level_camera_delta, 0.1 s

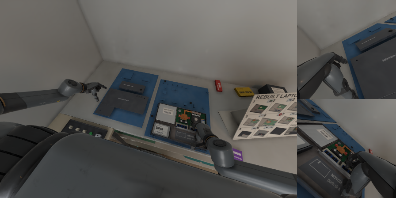R 279 608 156, 1 100 5, 19 -6 98, 18, tips 17 22 108, 26 70 109, 6 44 75, -13 40 67. L -356 597 442, 19 98 -2, -17 2 -99, 71, tips 17 13 122, 29 -104 124, 6 -44 75, -13 -40 67. Base. Head 15 57. Camera 642, 0 84 55, 100 0 0

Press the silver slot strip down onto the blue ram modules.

R500506499t500500500i500499500m500500500r500500500 L500500500500500500499t500500500i500498500m500500500r500500500 B500500500 E501500
